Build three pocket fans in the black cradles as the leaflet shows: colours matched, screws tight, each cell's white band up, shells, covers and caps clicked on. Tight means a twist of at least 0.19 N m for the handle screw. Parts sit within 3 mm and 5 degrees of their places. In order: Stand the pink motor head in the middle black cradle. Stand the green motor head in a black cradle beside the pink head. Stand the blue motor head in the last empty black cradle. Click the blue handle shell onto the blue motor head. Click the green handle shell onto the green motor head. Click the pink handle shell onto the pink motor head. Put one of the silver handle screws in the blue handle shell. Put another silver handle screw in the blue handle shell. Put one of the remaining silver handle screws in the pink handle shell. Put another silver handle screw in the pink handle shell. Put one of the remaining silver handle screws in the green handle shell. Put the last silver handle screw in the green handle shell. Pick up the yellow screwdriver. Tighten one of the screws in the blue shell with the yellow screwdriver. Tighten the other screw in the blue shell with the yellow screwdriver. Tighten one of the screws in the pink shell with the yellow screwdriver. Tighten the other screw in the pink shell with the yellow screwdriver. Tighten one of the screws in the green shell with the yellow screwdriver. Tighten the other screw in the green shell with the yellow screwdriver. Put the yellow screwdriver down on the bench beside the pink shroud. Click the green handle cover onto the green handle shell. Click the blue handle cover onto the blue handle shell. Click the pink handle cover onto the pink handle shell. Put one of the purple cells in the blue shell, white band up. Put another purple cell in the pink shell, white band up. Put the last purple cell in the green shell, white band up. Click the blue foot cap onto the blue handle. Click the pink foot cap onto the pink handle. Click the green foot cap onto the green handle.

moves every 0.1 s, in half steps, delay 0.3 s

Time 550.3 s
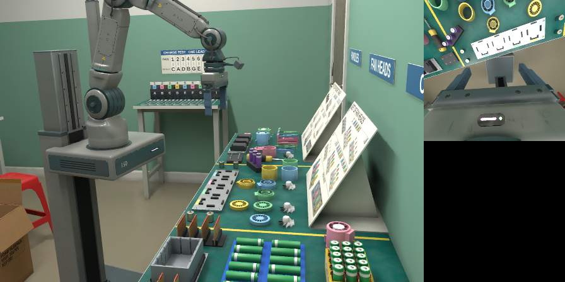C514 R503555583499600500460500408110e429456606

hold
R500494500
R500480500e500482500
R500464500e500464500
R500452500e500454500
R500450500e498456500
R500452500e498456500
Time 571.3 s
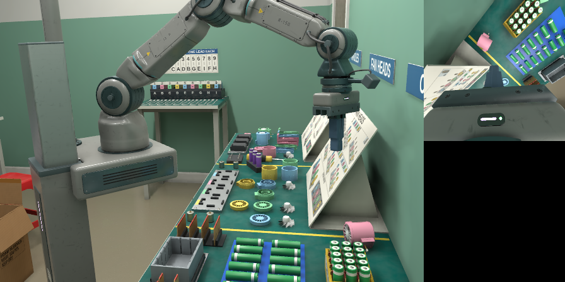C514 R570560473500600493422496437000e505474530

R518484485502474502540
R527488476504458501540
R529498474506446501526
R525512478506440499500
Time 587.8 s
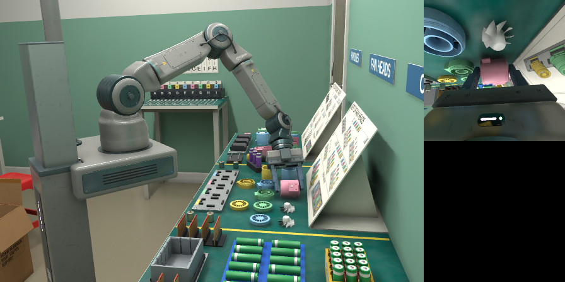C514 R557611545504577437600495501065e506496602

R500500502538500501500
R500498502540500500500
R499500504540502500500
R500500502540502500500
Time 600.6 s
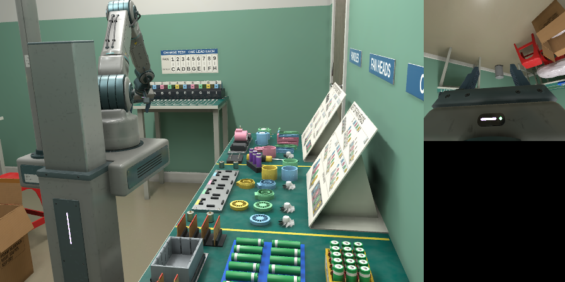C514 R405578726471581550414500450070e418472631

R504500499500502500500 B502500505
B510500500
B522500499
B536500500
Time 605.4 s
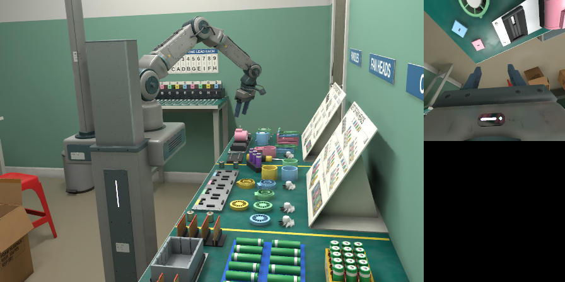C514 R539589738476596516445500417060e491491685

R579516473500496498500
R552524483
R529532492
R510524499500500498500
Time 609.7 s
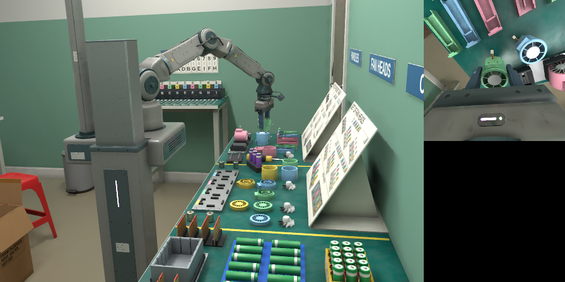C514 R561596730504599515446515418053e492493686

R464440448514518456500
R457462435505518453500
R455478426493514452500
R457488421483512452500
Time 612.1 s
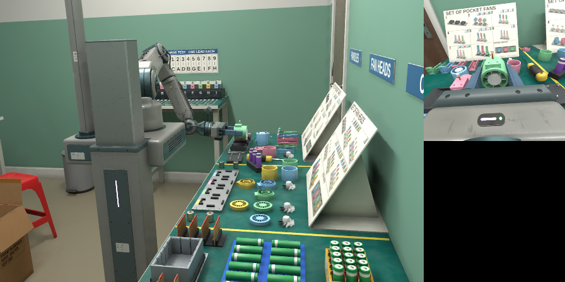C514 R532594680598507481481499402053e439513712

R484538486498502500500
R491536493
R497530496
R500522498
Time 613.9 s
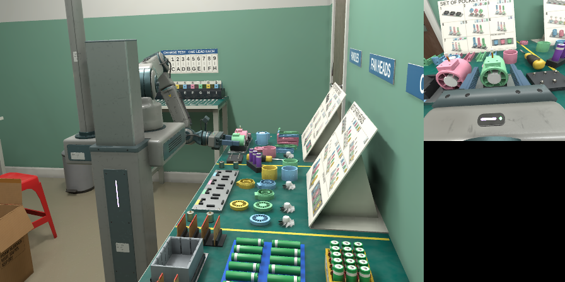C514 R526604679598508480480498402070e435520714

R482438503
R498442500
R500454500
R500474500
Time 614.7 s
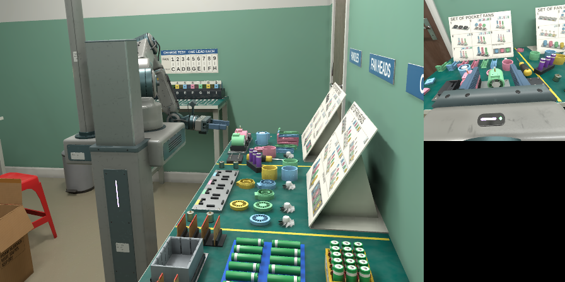C514 R516587681598508480480498402070e428501709

B513500500
B528500500
B543500500
B554500500
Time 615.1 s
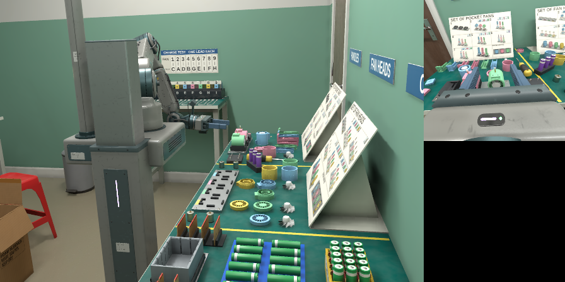C514 R516586682598508480480499402070e428501711

B560500500
B562500500
B560500500
B554500500
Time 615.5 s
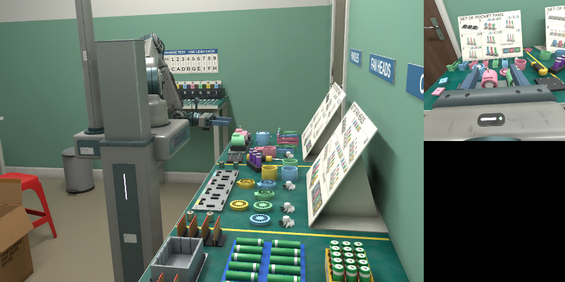C514 R520586703598508480480498402070e432501731

B545500500
B532500500
B517500501
hold
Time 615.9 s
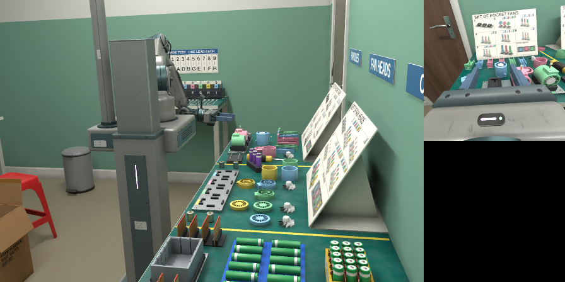C514 R525587726598508480480498402070e437501753

hold
hold
hold
hold
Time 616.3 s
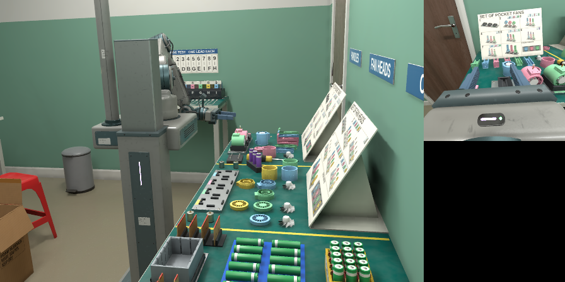C514 R526586729598508480480499402070e438501757

R502500498500500502500
R510498497507504509500
R519496493515510520500
R527500488523514535500
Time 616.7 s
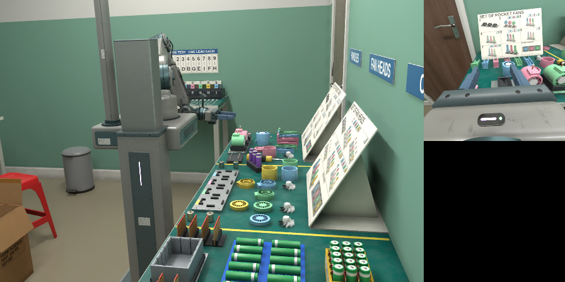C514 R526587729598508480480498402070e438501757

R530508486527514545500
R531512488531512550500
R531514492534510552500
R529512492536506554500
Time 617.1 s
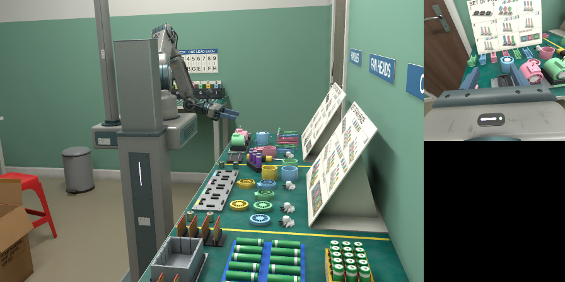C514 R530587727591532475471507405070e448485750

R527512494536504554500
R527512494534500554500
R528510496532494554500
R528508496530490554500
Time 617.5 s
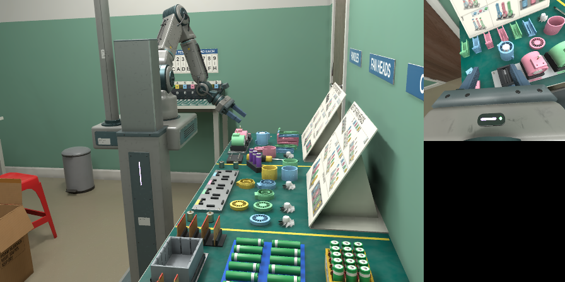C514 R536590726570569483461517410070e465467734

R530506496528484555500
R530504496524478553500
R531504494521470552500
R529504494517464550500
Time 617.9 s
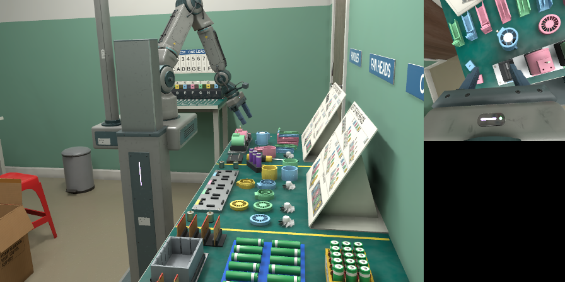C514 R542592725539592503459520411070e483458713

R529502492511460549500
R529502490505456548500
R529502488500452544500
R530502482496452543500
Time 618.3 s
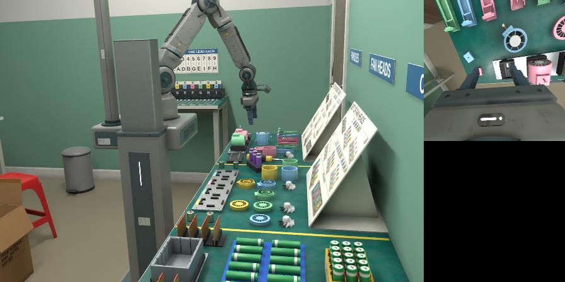C514 R548593723501598519474518405070e500462701

R531500479491452540500
R535500477485454538500
R539502476481456535500
R541504476480462529500
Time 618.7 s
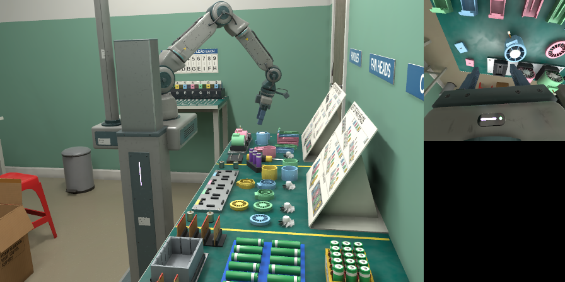C514 R555593719466593510503512401070e513476702

R541506476481470523500
R531514477488482514500
R516526482493492507500
R505520489
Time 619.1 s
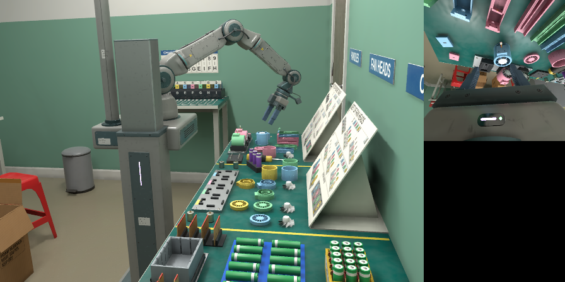C514 R564593714447583486529502404070e524494706

hold
hold
hold
hold
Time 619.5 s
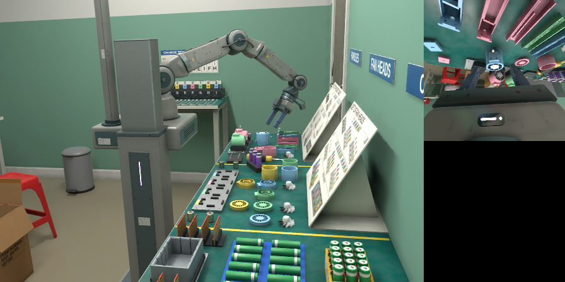C514 R566596712445581481532500405070e526500707

hold
R498500502
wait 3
R489516495
R479534491
R470546490500498500500
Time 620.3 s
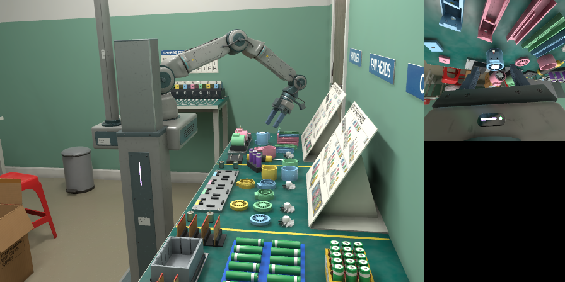C514 R566596712445581481532500405070e526500707

R468548490
R470546490
R474540489
R479532493
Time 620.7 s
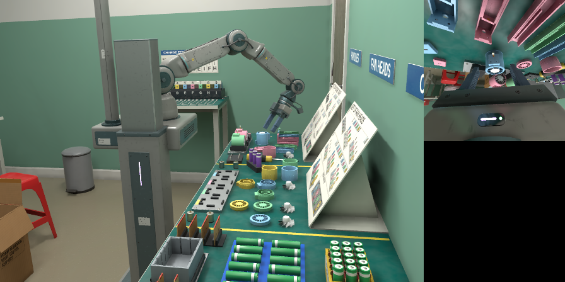C514 R561603710445581481533500405070e526501708

R483524494
R490514497
hold
hold
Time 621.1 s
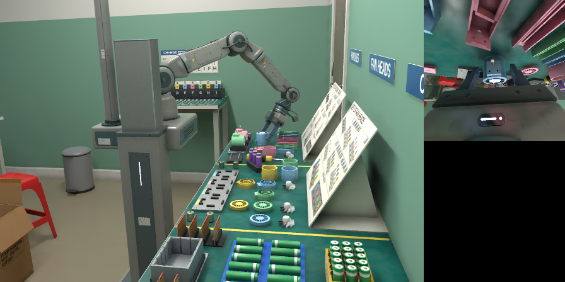C514 R556611708445581481533500406070e526502708

hold
R500500500500500500460
R500500500500500500460
R500500500500500500460
R500500500500500500490
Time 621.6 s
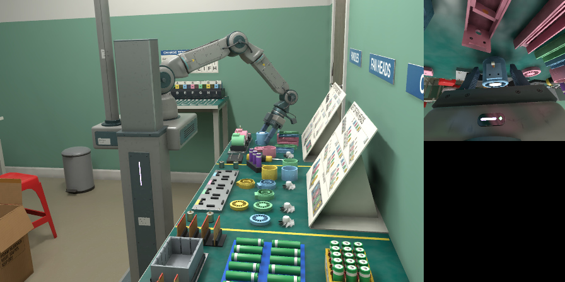C514 R555613708445581481533500406070e526502708

R500488500500500500490
R500468500500500500490
R496452501499502490500
R492446503494504475500
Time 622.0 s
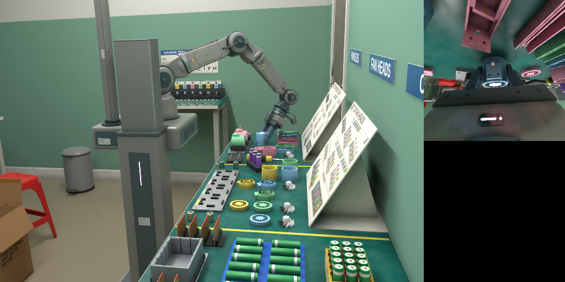C514 R555612708445581481533500405052e526502708

R489448508490508457500
R487454510488510445500
R487462508490512441500
R487466508491512439500
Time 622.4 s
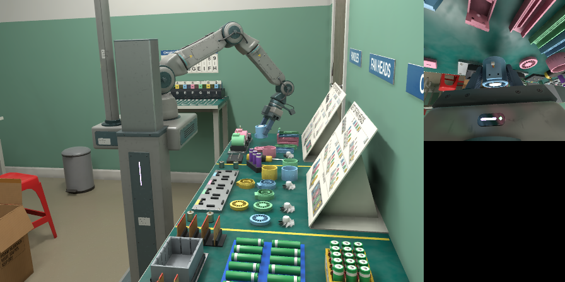C514 R554602709459589479529491405052e517487711

R487472510495512438500
R486474512497512438500
R482480513500512439500
R480486515503512439500
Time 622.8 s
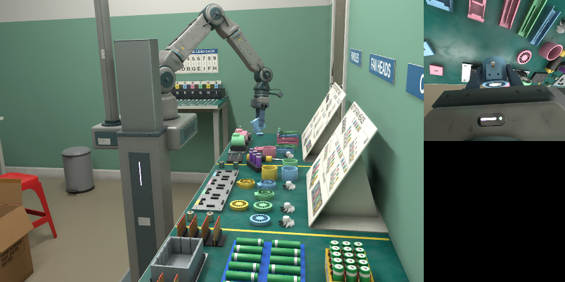C514 R551595711498597476513476404052e496470718

R476490518505512439500
R474492518507512438500
R472492518511510438500
R470492518512508440500
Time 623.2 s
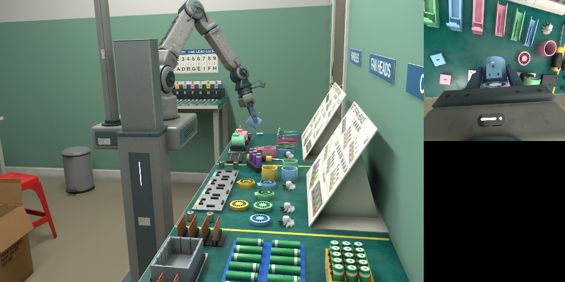C514 R547592713538590477494477403052e473468731

R466494519513506446500
R464498519512502454500e375598556
R474510514509502466500e413586539
R491532505504500483500e468568529
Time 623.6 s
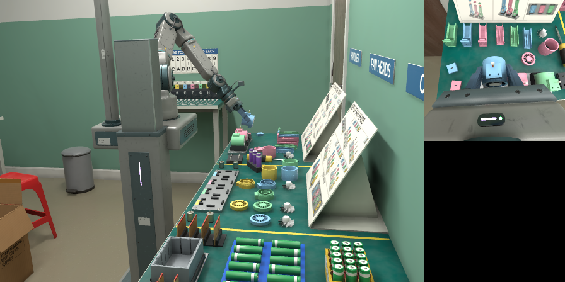C514 R541590717570569480481492402052e445484750

R500536502e505542518
R504522499
hold
hold
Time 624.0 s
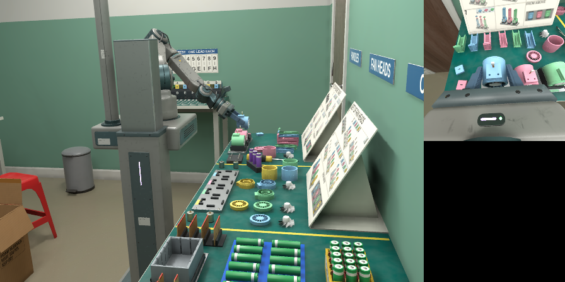C514 R538594719580557483480499402052e434498756

hold
R498516502
R496532503
R498538502
